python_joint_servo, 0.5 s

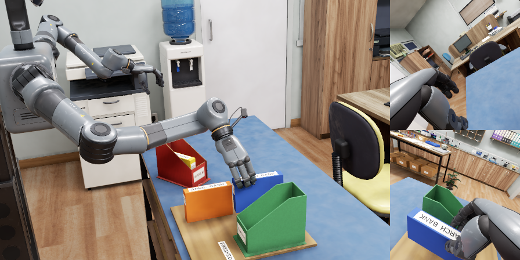R joints 35 58 -39 86 27 -93 126, 640 -472 159, 30 -3 -95, -8 -100 0, 22, tips 17 26 123, 25 64 125, 6 64 124, -14 63 120. L joints 57 106 -83 144 12 -58 106, 514 294 252, 32 8 -94, -91 -24 -33, 51, tips 17 -13 124, 27 -81 125, 6 -81 125, -16 -81 121. Torso joints 758. Base. Camera 217 -1538 765, 23 90 -36, 96 -27 -6
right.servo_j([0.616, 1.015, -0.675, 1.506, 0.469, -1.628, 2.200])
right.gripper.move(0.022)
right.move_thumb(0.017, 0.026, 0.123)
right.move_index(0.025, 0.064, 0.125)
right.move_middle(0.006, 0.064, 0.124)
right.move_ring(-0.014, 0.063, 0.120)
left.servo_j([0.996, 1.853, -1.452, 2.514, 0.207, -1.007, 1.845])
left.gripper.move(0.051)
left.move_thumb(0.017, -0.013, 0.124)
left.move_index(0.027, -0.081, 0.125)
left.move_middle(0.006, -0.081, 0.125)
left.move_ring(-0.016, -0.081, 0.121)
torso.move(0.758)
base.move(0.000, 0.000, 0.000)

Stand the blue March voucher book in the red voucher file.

right.servo_j([0.659, 1.131, -0.590, 1.695, 0.572, -1.729, 2.087])
right.gripper.move(0.007)
right.move_thumb(0.021, 0.064, 0.106)
right.move_index(0.023, 0.040, 0.115)
right.move_middle(0.006, 0.052, 0.119)
right.move_ring(-0.014, 0.059, 0.120)
left.servo_j([0.995, 1.857, -1.453, 2.517, 0.204, -1.005, 1.847])
